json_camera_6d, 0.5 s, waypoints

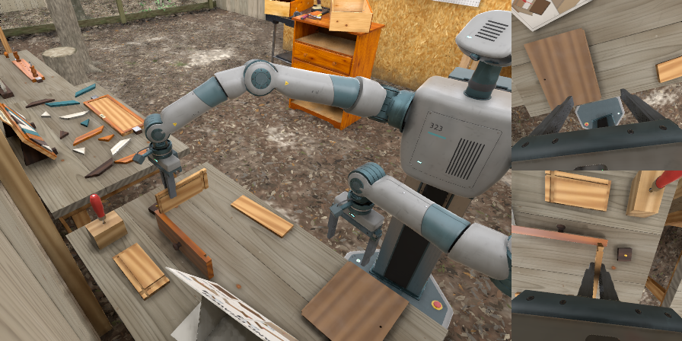R -295 77 1131, 0 79 62, -70 -44 56, 11. L 269 224 952, 0 78 62, -62 -49 61, 115. Base. Camera 911, 0 -79 -62
{"right": {"position": [-0.295, 0.077, 1.131], "rotation": [-0.714, 0.434, -0.549, -0.700, -0.441, 0.562], "gripper": 0.011}, "left": {"position": [0.269, 0.224, 0.952], "rotation": [-0.781, 0.388, -0.489, -0.624, -0.490, 0.609], "gripper": 0.115}, "base": [0.000, 0.000, 0.000]}

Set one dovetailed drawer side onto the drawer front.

{"right": {"position": [-0.294, 0.095, 1.146], "rotation": [-0.714, 0.436, -0.548, -0.700, -0.441, 0.562], "gripper": 0.000}, "left": {"position": [0.269, 0.224, 0.952], "rotation": [-0.781, 0.388, -0.489, -0.624, -0.490, 0.608], "gripper": 0.115}, "base": [0.000, 0.000, 0.000]}
